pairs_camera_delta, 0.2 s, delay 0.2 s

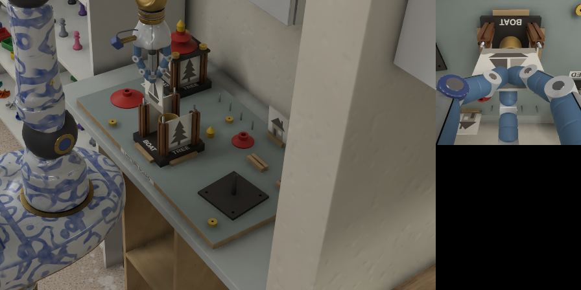R -153 -161 1694, -4 79 61, -10 -61 78, 0, tips 0 -7 146, 6 3 146, -9 5 146. Base. Camera 1173, 5 -78 -62

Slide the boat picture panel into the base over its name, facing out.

position x=-2 y=+6 z=+8 rotation rx=+0.4 ry=-0.1 rz=+0.3 grip=+9 thumb thumb_x=+0 thumb_y=+15 thumb_z=-9 index index_x=-20 index_y=-11 index_z=-14 middle middle_x=+20 middle_y=-12 middle_z=-14 | base forward=+0 left=+0 turn_left=+0.0
